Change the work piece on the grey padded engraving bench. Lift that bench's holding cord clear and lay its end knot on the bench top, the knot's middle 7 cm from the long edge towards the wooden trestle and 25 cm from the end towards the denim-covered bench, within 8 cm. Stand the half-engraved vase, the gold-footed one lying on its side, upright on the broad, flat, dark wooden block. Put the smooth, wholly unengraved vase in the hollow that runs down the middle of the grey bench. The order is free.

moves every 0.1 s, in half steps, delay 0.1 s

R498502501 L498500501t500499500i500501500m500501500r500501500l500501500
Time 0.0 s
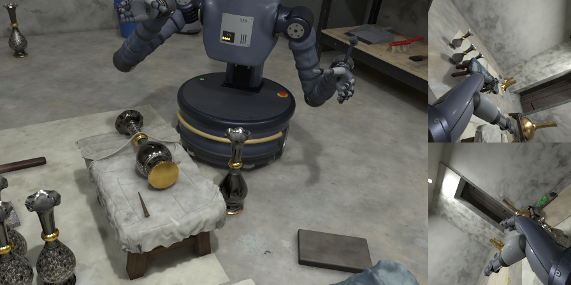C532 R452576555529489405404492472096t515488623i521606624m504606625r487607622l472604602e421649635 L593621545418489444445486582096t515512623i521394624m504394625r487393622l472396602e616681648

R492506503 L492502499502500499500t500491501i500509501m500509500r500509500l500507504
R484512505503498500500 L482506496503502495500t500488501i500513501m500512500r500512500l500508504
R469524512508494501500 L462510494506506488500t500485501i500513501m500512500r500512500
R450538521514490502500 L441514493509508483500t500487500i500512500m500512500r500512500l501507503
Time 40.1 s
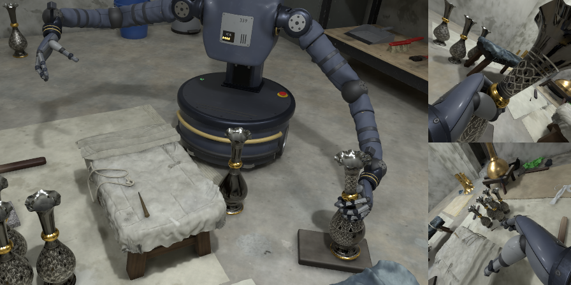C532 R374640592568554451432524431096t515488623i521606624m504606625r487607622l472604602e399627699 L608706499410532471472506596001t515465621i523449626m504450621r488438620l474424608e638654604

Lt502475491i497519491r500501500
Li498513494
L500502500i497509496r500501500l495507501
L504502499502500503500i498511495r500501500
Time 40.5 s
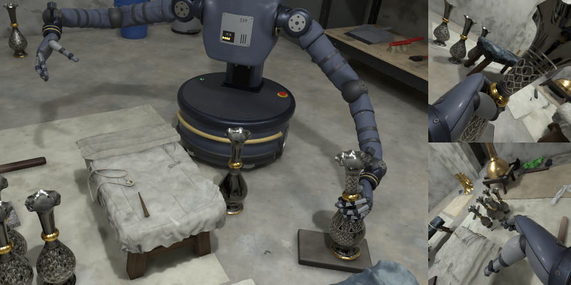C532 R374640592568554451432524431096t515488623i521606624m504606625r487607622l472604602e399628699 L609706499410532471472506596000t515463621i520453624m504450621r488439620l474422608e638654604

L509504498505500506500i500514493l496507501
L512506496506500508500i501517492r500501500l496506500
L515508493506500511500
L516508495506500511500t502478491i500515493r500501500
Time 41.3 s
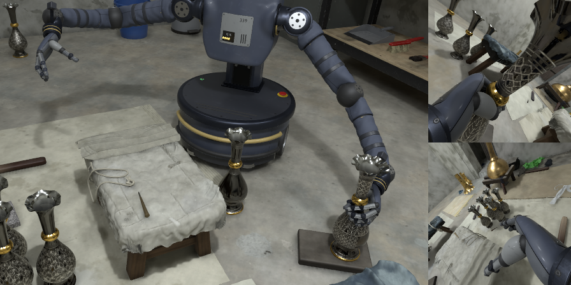C532 R374640592568554451432524431096t515488623i521606624m504606625r487607622l472604602e399628699 L614706497407524473472498596000t516462621i520453624m504450621r488440620l473422608e631655597

L497504502
Lt501478491i500516492r500502500l496506500
hold
L495506504501500502500t500489497i500508497r500501500l499503500
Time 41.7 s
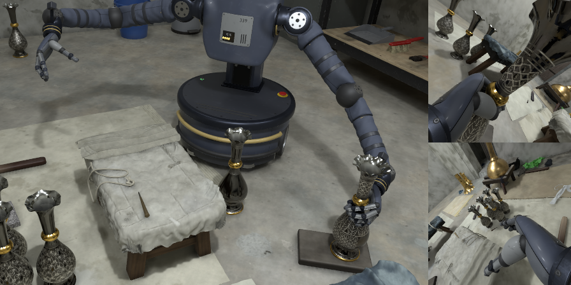C532 R374640592568554451432524431096t515488623i521606624m504606625r487607622l472604602e399628699 L614706497407523473472498596000t516462621i521454624m504450621r488442620l473422608e630655596

Lt499500500i498500500r500499500l499500500
Lt499501500i498498500m500498500r500498500l499498500
Lt500502500i499497500m500497501r500496500l499497500
Lt500503500i499496500m500495501r500495500l498497500
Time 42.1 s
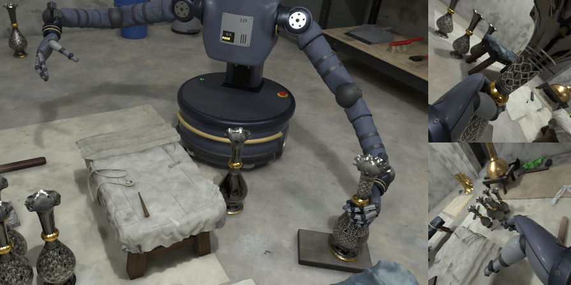C532 R374640592568554451432524431096t515488623i521606624m504606625r487607622l472604602e399628699 L614707497406523473472498596000t515465622i518450624m504449621r488440620l474419608e630655596

Lt500510501i499487500m500489502r500491500l499497500
Lt500520502i500479501m500482502r500485501l497487499
Lt500526503i501476501m500473503r499478501l499485498
L498498501t500529502i502469501m500471502r499473501l499483494
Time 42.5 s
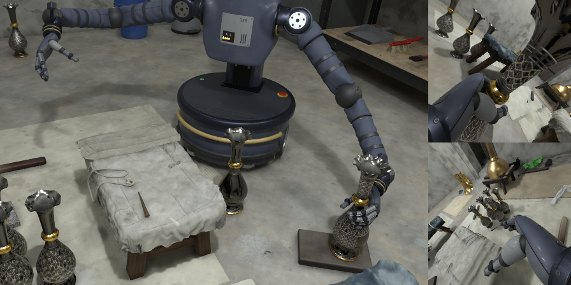C532 R374640592568554451432524431096t515488623i521606624m504606625r487607622l472604602e399628699 L614707497406523473472498596040t515484624i518429626m504429624r488422621l472405607e630655596

Lt500524500i502469500m500476502r500476501l501493497
Lt500519498i502475498m500476500r500483500l500494497
Lr500491499
Li501495499r500494499
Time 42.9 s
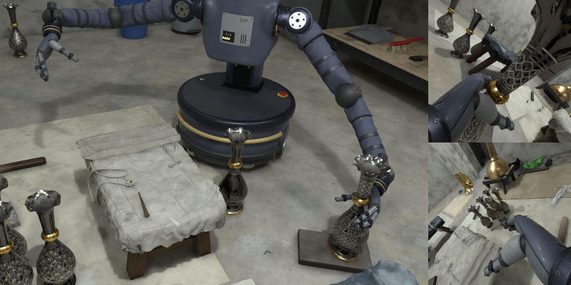C532 R374640592568554451432524431096t515488623i521606624m504606625r487607622l472604602e399627699 L614707497406523473472498596096t515511623i520396625m504397626r488397622l472396603e630655596

hold
Lm500499500
hold
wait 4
L500496503
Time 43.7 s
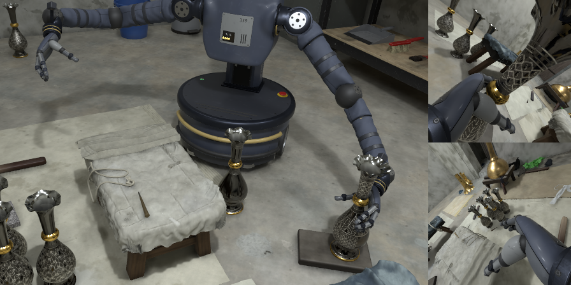C532 R374640592568554451432524431096t515488623i521606624m504606625r487607622l472604602e399628699 L614707497406523473472498596096t515512623i521396625m504394625r488393621l472396602e630655596

hold
L498498504
hold
hold
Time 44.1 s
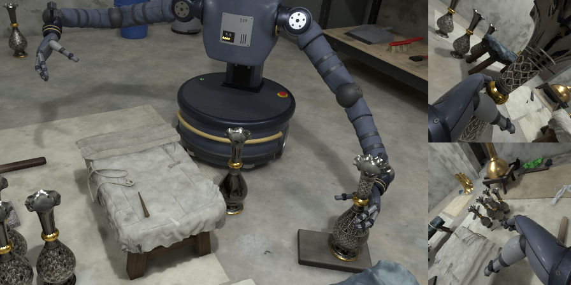C532 R374640592568554451432524431096t515488623i521606624m504606625r487607622l472604602e399628699 L614707497406523473472498596096t515512623i521396625m504394625r488393621l472396602e631655597

L505498503500496500500
L515494506500492497500
L527488512499486493500
L538484516498478491500
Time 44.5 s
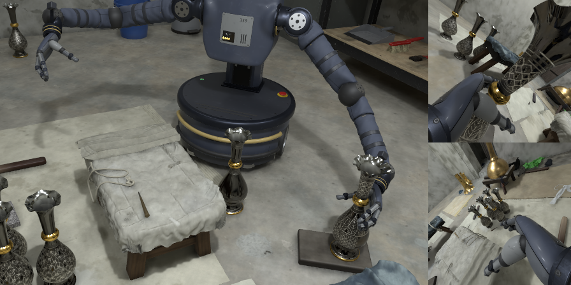C532 R374640592568554451432524431096t515488623i521606624m504606625r487607622l472604602e399628699 L618706498409525467466499594096t515512623i521396625m504394625r488393621l472396603e636654602

L548482519497472490500
L552480521499470488500
L547484527499474488500
L536490533500478490500
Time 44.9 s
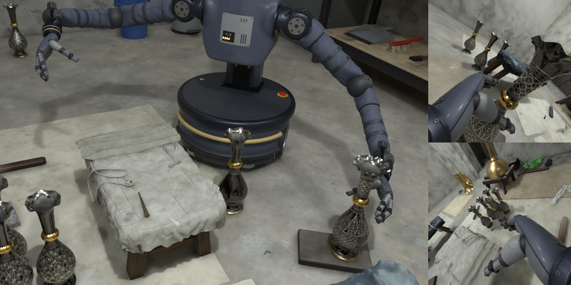C532 R374640592568554451432524431096t515488623i521606624m504606625r487607622l472604602e399628699 L629702502420532449447504585096t515512623i521396625m504394625r488393621l472396603e646652617

L520498542501482492500
L505504552501488494500
L491512563502496496500
L477518571503502498500
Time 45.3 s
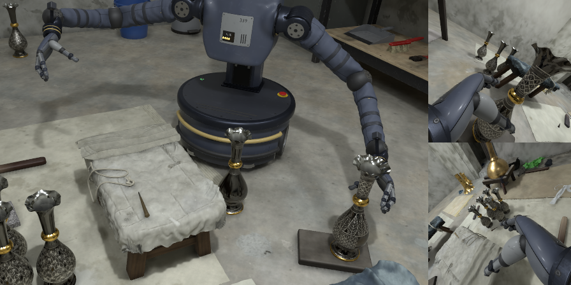C532 R374640592568554451432524431096t515488623i521606624m504606625r487607622l472604602e399628699 L631703513427537442439506579096t515512623i521396625m504394625r488393621l472396603e649654632

L462524578504506499500
L450528579506510501500
L441526574506516501500
L433524567506520501500
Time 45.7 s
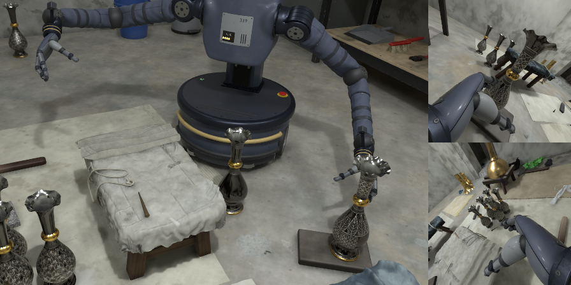C532 R374640592568554451432524431096t515488623i521606624m504606625r487607622l472604602e399628699 L621708530424539449445503584096t515512623i521396625m504394625r488393621l472396603e650654645

L423522558507522502500
L416518545506524501500
L409514536504528502500e505498486
L403512528504532502500e503498472
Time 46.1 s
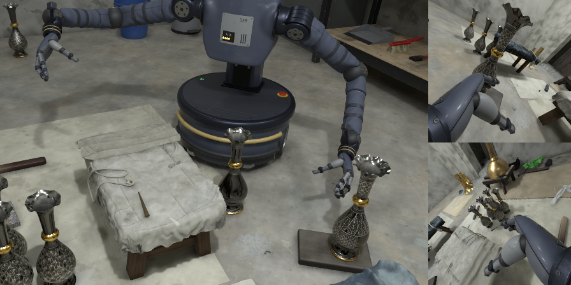C532 R374640592568554451432524431096t515488623i521606624m504606625r487607622l472604602e399628699 L603713542415540465461498592096t515512623i521396625m504394625r488393621l472396603e651653647

L399508523504534502500
L398506519502534503500
L397506517501536504500
L397504514498536504500
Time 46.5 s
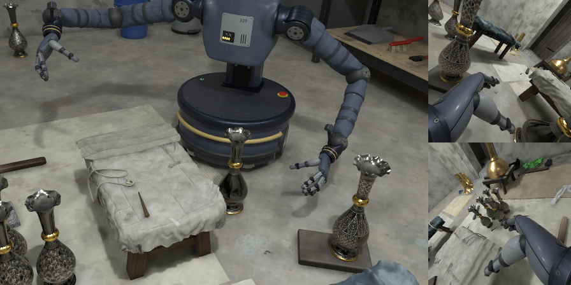C532 R374640592568554451432524431096t515488623i521606624m504606625r487607622l472604602e399628699 L579714548408538489487496599096t515512623i521396625m504394625r488393621l472396603e650653636

L396502513497538505500
L396502510498540507500
L407502507498536507500
L421500506498530507500
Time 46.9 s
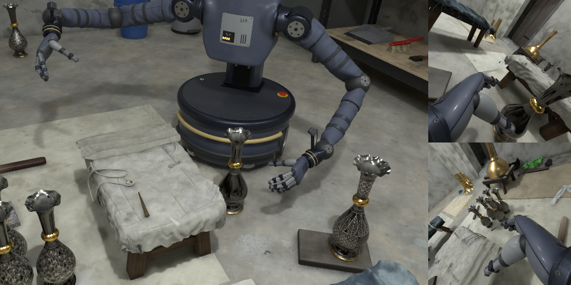C532 R374640592568554451432524431096t515488623i521606624m504606625r487607622l472604602e399628699 L557715552407533515515498599096t515512623i521396625m504394625r488393621l472396603e645656621

L442500504498522504500
L466500501498514501500
L486500501
L496500501
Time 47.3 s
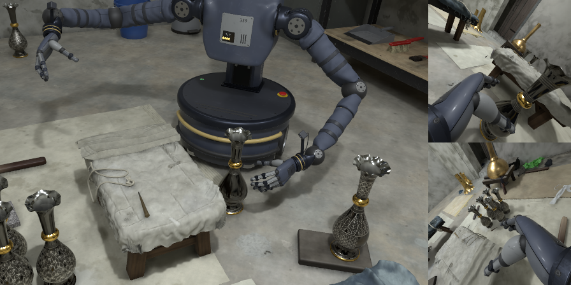C532 R374640592568554451432524431096t515488623i521606624m504606625r487607622l472604602e399628699 L548714553408531525527500596096t515512623i521396625m504394625r488393621l472396603e641657615

L500502500500500500500
hold
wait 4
L499502498
hold
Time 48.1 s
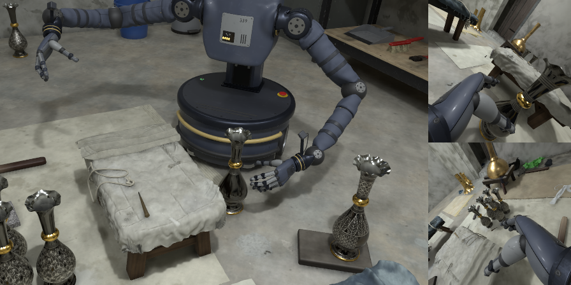C532 R374640592568554451432524431096t515488623i521606624m504606625r487607622l472604602e399628699 L549714553408531525527500596096t515512623i521396625m504394625r488393621l472396603e641658615

hold
L500500500
hold
L498502501t500495502i500504501m500505500r500505500l500504502
L494502502
L484504505t500495501i500503500m500505500r500505500l500505502
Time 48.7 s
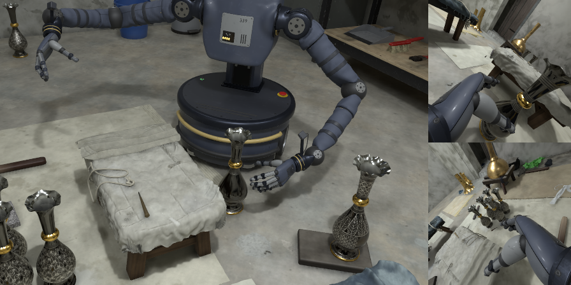C532 R374640592568554451432524431096t515488623i521606624m504606625r487607622l472604602e399628699 L548715553408531525527500596096t515510624i521400626m504397625r488396621l473400604e640658615

L472506507t500495500m500505500r500505500l500505502
L463510508t500496500i500497498m500505500r500506500l499505502
L456512512i500494498m500505500r500505500l499506502
L451512515t500497500i500491498m500505500r500506500l499505501
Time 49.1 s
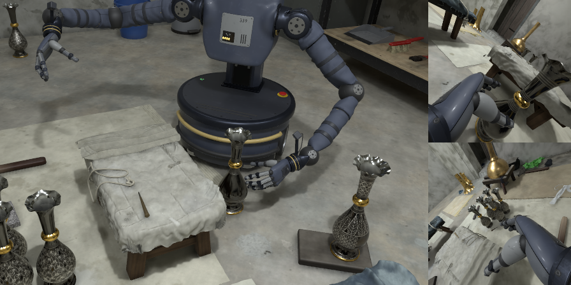C532 R374640592568554451432524431096t515488623i521606624m504606625r487607622l472604602e399628699 L542716555408531525527500596084t515503625i520405627m504403625r488403621l473410609e637661614

L450512514t500496500m500505500r500506500l499502500
L451512513t500495500m500505500r500505500l499499499
L451512513m500505500r500505500l499497498
L454512513t500496500m500505500r500505500l499497498
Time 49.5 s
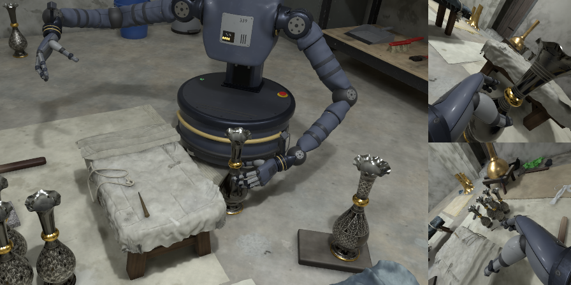C532 R374640592568554451432524431096t515488623i521606624m504606625r487607622l472604602e399628699 L531719558408531525527500596079t515499625i521398626m504409625r488410621l473418611e631666614

L460510511t500496500m500505500r500505500l499497498
L471508508t500496500m500505500r500505500l499492498
L481508508t500496500m500505500r500505500
L489506506t500496500m500505500r500505500
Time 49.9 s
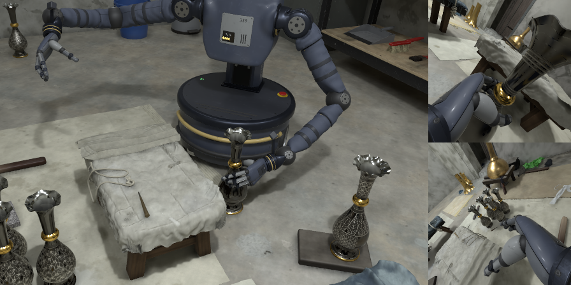C532 R374640592568554451432524431096t515488623i521606624m504606625r487607622l472604602e399628699 L523720560408531525527500596072t515494625i521398625m504416625r488417621l473413610e627669615

Lt500496500m500505500r500505500
Lt500496500m500505500r500505500
Lt500496500m500505500r500505500
Lt500496500m500505500r500505500
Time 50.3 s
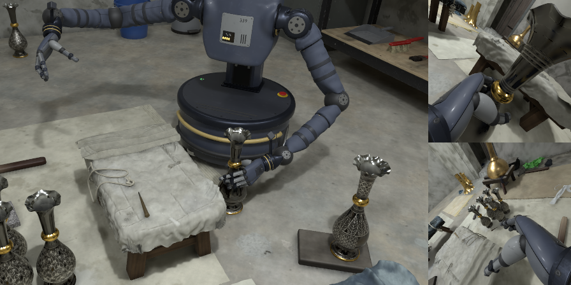C532 R374640592568554451432524431096t515488623i521606624m504606625r487607622l472604602e399628699 L522721560408531525527500596064t515490625i521398625m504422625r488423621l472410609e627670615

Lt500496500m500505500r500501500
Lt500497500m500505500r500499500
Lt500497500m500505500
Lt500497500m500505500
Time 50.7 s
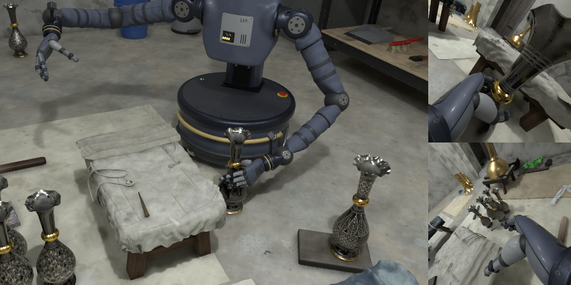C532 R374640592568554451432524431096t515488623i521606624m504606625r487607622l472604602e399628699 L522721560408531525527500596057t515485625i521398625m504429625r488424622l472410609e627670615

Lt500497500m500505500
Lt500497500m500505500
Lt500497500m500505500
Lt500497500m500505500
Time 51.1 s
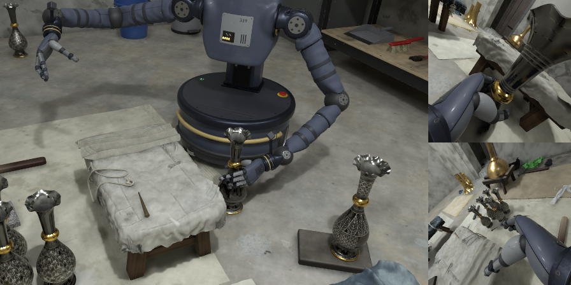C532 R374640592568554451432524431096t515488623i521606624m504606625r487607622l472604602e399628699 L522721560408531525527500596050t516482625i521398625m505435625r488423622l472410609e627670615

Lt499497500m499505500
Lt499497500m499505500
Lt500497500m500506500
Lt500496499m500507499
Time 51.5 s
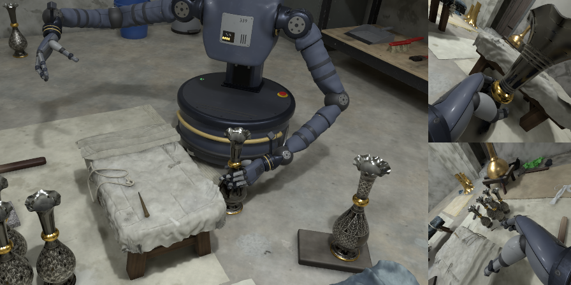C532 R374640592568554451432524431096t515488623i521606624m504606625r487607622l472604602e399628699 L522721560408531525527500596044t515478625i521398625m504440626r488423622l472410609e627670615

Lt500496500m500507499
Lm500507499
Lt500498500
L500500500t500495499i500502501m501504498r500501500
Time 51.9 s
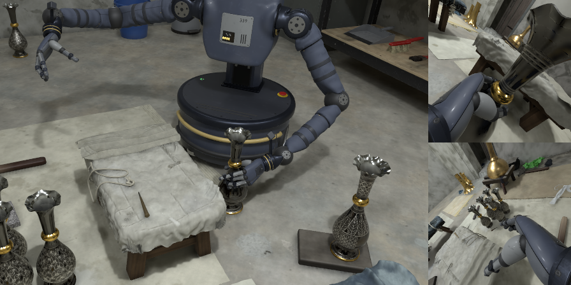C532 R374640592568554451432524431096t515488623i521606624m504606625r487607622l472604602e399628699 L522721560408531525527500596038t515475625i521398625m504445627r488423622l472410609e627670615

L500494500t502480494i500510503m501508496r500503500l500501500
L500482500t503467486i500519503m501511493r500505499l500502501
L502470499t504468485i500519503m500510494r500505499l500502501
L502462499t502484493i500512501m500509496r500504499l500505501
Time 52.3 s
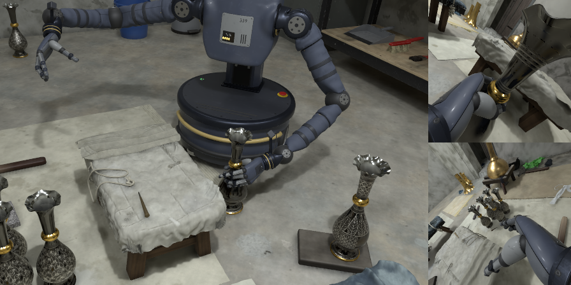C532 R374640592568554451432524431096t515488623i521606624m504606625r487607622l472604602e399628699 L522718560408531525527500596004t517452617i521413628m505453622r488427621l472410609e629668614

L500452500t500493498i500508500m500505499r500503500l500503501
L497444500t500494498i500507499r500503500l500501500
L499450498t501489495i500507498m501503499r500503500l499497499
L500462500t502490495m501505499r500503500
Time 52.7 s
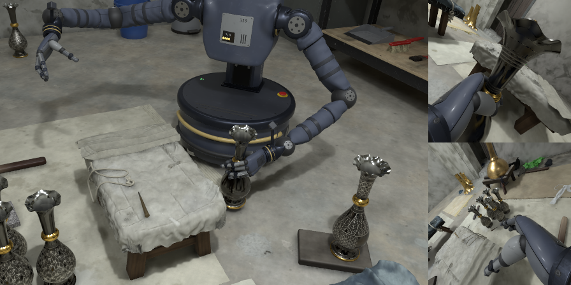C532 R374640591568554451432524431096t515488623i521606624m504606625r487607622l472604602e399628699 L522708560408531525526500596000t517446615i520422628m504458621r488431621l473414610e634663612

L500474500t503482493i500511496m501505499r500503500
L498488501m501505498r500503500
Li500505498m501507496r500503500l500498499
L500498500t502482490i500500499m501508495r500503500
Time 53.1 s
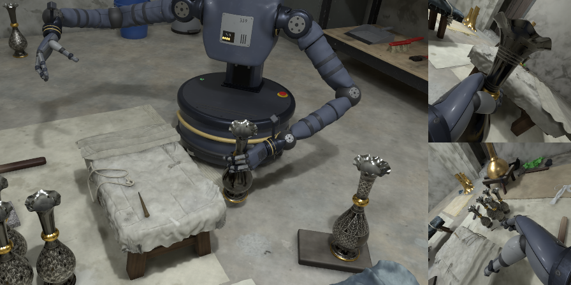C532 R374640592568554451432524431096t515488623i521606624m504606625r487607622l472604602e399628699 L522703560408530525527500596000t518443616i521430624m505459622r488436621l473414610e635661611

Lt502482489r500503500
Li500501500m501508495r500503500
L497494500498500497500
L496488498495500494500t502484490m501508495r500503499
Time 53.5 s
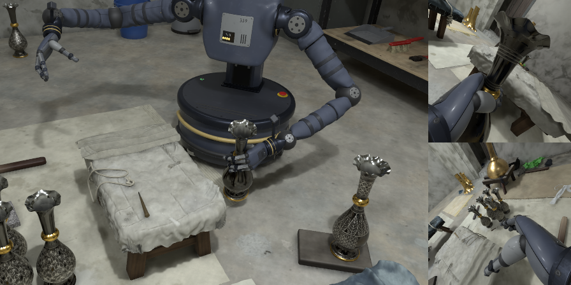C532 R374640592568554451432524431096t515488623i521606624m504606625r487607622l472604602e399628699 L522703560408530525527500596000t518441616i521428624m505459621r488439621l473415610e635661611

L492474499491500492500
L488460497483500488500
L482446496478500484500
L478434497474500483500
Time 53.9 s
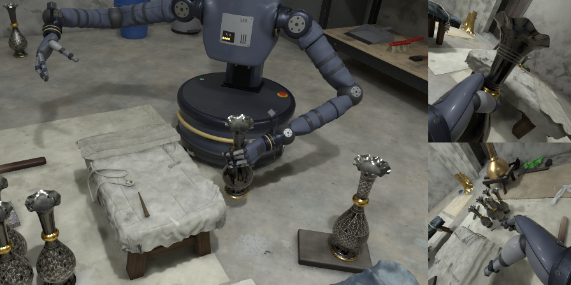C532 R374640591568554451432524431096t515488623i521606624m504606625r487607622l472604602e399628699 L520697560410538522527508596000t518441616i521428624m505460620r488441620l473415610e637658607

L475430497471498479500e506464459
L475428494468498479500e503460452
L476428496470500481500t502483489i499503500m501508495r500501500e499456450
L475428497470500481500e492458451
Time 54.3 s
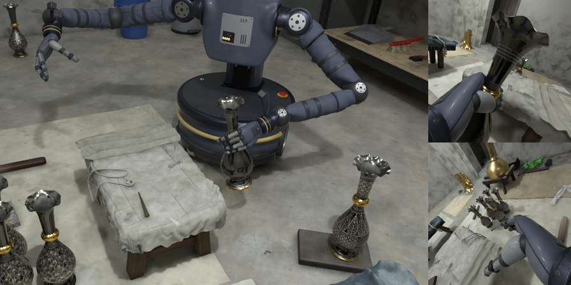C532 R374640591568554451432524431096t515488623i521606624m504606625r487607622l472604602e399628699 L514680558417555509528527592000t518441616i521428625m505461620r488441620l473415610e637650598

L473430498470500481500e487460451
L472434497471500479500e481468454
L466440496471500479500e470478455
L458450495470502481500e460486455
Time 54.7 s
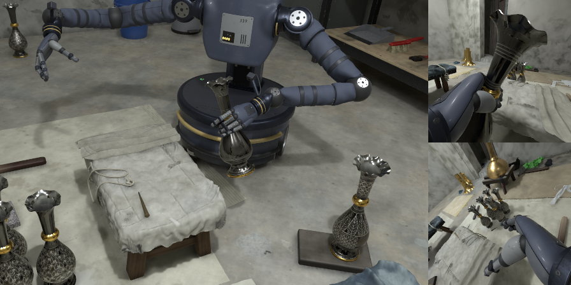C532 R374640591568554451432524431096t515488623i521606624m504606625r487607622l472604602e399628699 L508666557426567495533543584000t519441616i520428625m505462619r488442620l473415610e631644587

L448460492468502482500e447492455
L439470490468502482500e437498455
L432480487470502481500e427504458
L426492487470502481500e420508463
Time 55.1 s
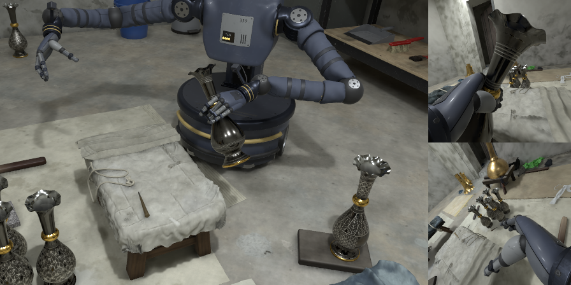C532 R374640591568554451432524431096t515488623i521606624m504606625r487607622l472604602e399628699 L495660554434573480540556572000t520441616i520428625m505462619r488442620l473415610e617644578

L422502488468502482500t500482488i500503500r500501500e419508467
L419508487468504482500e418506473
L418518486468506482500e418506480
L419526484468506482500e422506488
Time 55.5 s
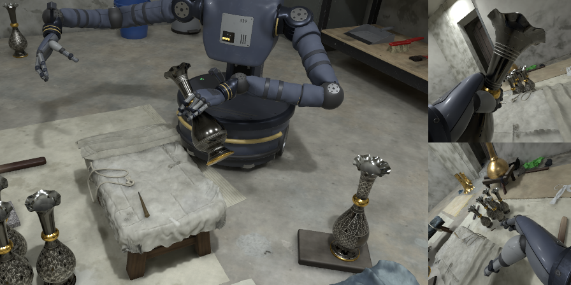C532 R374640591568554451432524431096t515488623i521606624m504606625r487607622l472604602e399628699 L480662551442574467549565559000t520441615i521427625m505463619r488443620l473415610e597646572

L421536486468508482500e423506492
L421544486470508481500e425506498
L422550485470510481500e424508503
L422552485470510481500e425508508
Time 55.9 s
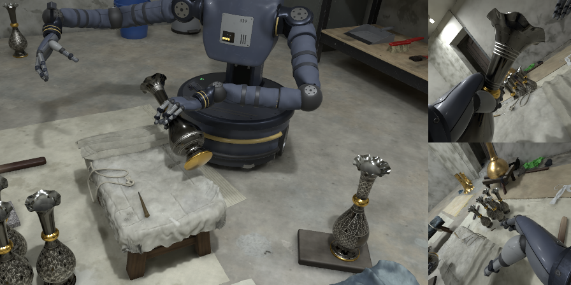C532 R374640591568554451432524431096t515488623i521606624m504606625r487607622l472604602e399627699 L462671547449572453560569540000t520441615i521427625m505463619r488443620l473415610e579648572

L423556486471510482500e421508513
L425556485471510482500e421508519
L443556489478508484500e436512522
L471552495488504491500t498482488i500503500r500501500e465516520
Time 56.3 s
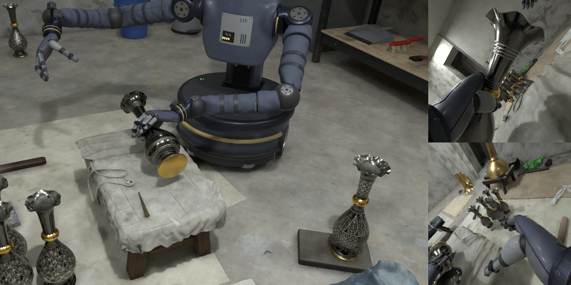C532 R374640592568554451432524431096t515488623i521606624m504606625r487607622l472604602e399627699 L445682543453567442571567520000t521440615i521427625m505463619r488443620l473415610e563651576

L493540498e488514514
Le499508506
L502504499
hold
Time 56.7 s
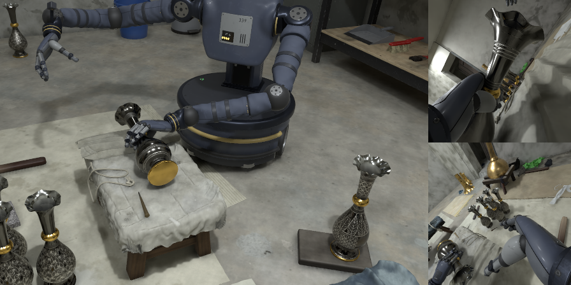C532 R374640592568554451432524431096t515488623i521606624m504606625r487607622l472604602e399627698 L443689543454566441572567518000t520440615i521427625m505463619r488444620l473415610e561653579

hold
hold
Lt497482487i500504500r500501500
L499502498
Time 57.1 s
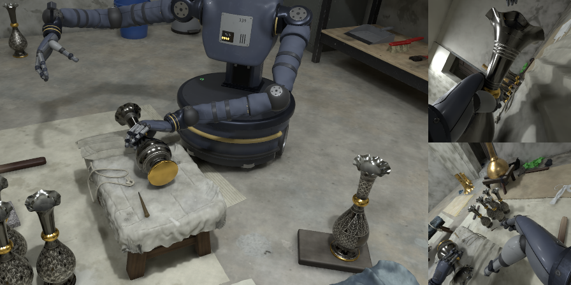C532 R374640592568554451432524431096t515488623i521606624m504606625r487607622l472604602e399627698 L443689543454566441572567518000t520440615i521427625m505463619r488444620l473414610e561653579

hold
L500500500
hold
hold
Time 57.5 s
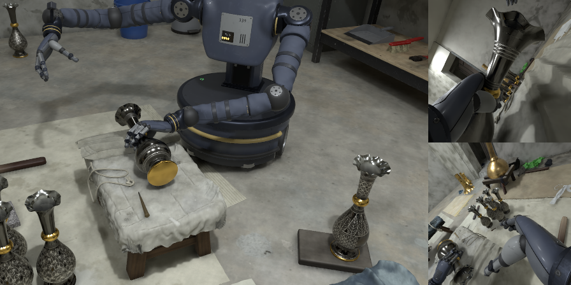C532 R374640592568554451432524431096t515488623i521606624m504606625r487607622l472604602e399627699 L443689543454566441572567518000t520440614i521427625m505463619r488444620l473414610e561653579

L502504499495502497500
L503510500489502493500
L506516501487504493500
L504518502487504493500
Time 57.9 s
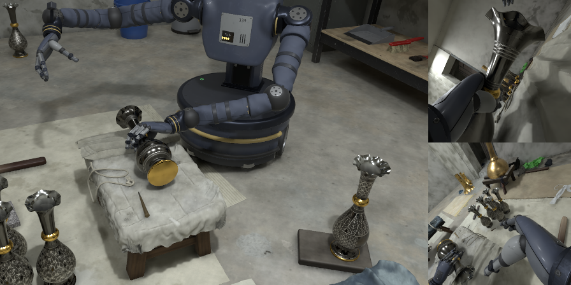C532 R374640592568554451432524431096t515488623i521606624m504606625r487607622l472604602e399627699 L444691543454564438574566513000t520440614i521427625m505463619r488444620l473414610e561654579

L504520499489502493500e498500501
L500518500e497500502
L500514500e497502502
L498508501t497482487m501506496r500501500e498502501
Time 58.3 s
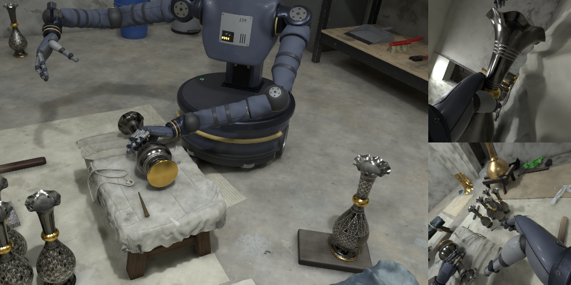C532 R374640592568554451432524431096t515488623i521606624m504606625r487607622l472604602e399627699 L444695543455562436576565510000t520440614i521427625m505463619r488444620l473414610e561655580

L500504500e499498498
Le500498497
hold
hold
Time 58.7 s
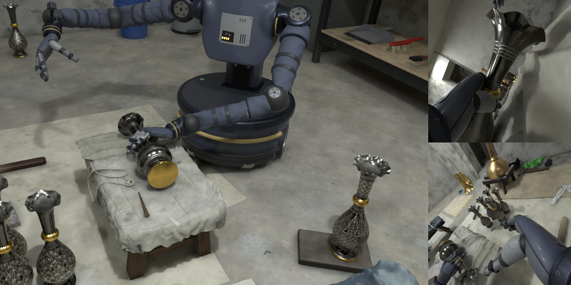C532 R374640592568554451432524431096t515488623i521606624m504606625r487607622l472604602e399627699 L444696543455562436576565510000t519440614i521427625m505463618r488445620l473414610e561655580

L499502498500500500500t498486491i500503500m501504497
Lt499495497i500501500m500502499l500499500
L500500500t500501500i500499500m500499500r500499500
Lt499501500i500498500m500497501r500497500l500498499
